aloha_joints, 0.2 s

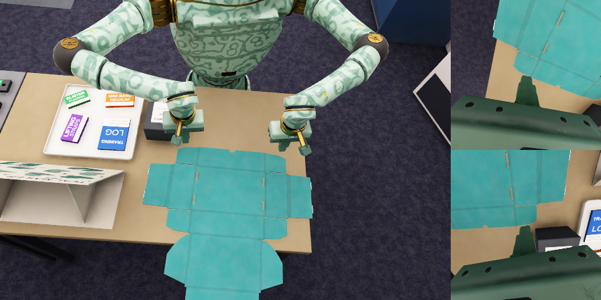R joints 117 50 -101 116 127 -102 103, 480 -211 886, 1 0 -100, -10 -99 -1, 0. L joints 113 21 -98 87 129 -104 92, 557 79 884, 0 1 -100, -11 -99 -1, 0. Torso joints 198. Base. Camera 971 -241 1745, -44 15 -88, 20 98 6
[1.965, 0.367, -1.703, 1.526, 2.260, -1.815, 1.603, 0.00, 2.046, 0.869, -1.766, 2.033, 2.218, -1.773, 1.801, 0.00, 0.198, 0.000, 0.000, 0.000]

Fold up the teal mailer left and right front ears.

[1.886, 0.363, -1.709, 1.524, 2.163, -1.751, 1.573, 0.00, 1.956, 0.879, -1.779, 2.045, 2.097, -1.709, 1.784, 0.01, 0.197, 0.000, 0.000, 0.000]
